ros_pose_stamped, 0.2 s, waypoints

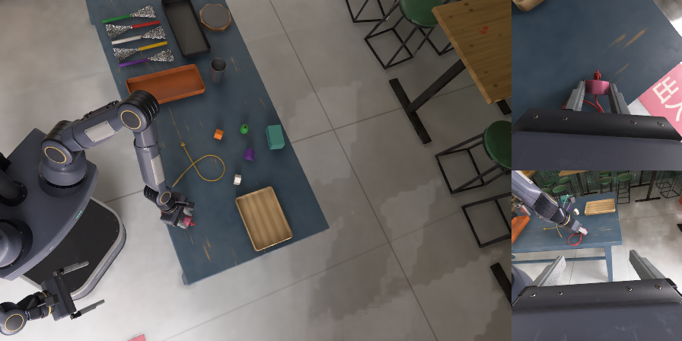R 393 -108 260, 45 76 -47, 84 -54 -8, 110. L 497 246 40, 48 8 -87, 17 -99 0, 39. Camera 633 -118 1604, -1 40 -92, 85 49 20
right_pose: {position: {x: 0.3930, y: -0.1083, z: 0.2595}, orientation: {x: -0.762, y: -0.394, z: -0.435, w: 0.275}}
right_gripper: {position: 0.1100}
left_pose: {position: {x: 0.4971, y: 0.2456, z: 0.0399}, orientation: {x: -0.964, y: -0.084, z: -0.252, w: 0.021}}
left_gripper: {position: 0.0390}

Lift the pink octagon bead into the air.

right_pose: {position: {x: 0.4004, y: -0.0810, z: 0.2695}, orientation: {x: -0.770, y: -0.408, z: -0.409, w: 0.272}}
right_gripper: {position: 0.0700}
left_pose: {position: {x: 0.4971, y: 0.2455, z: 0.0549}, orientation: {x: -0.958, y: -0.046, z: -0.284, w: -0.007}}
left_gripper: {position: 0.0294}
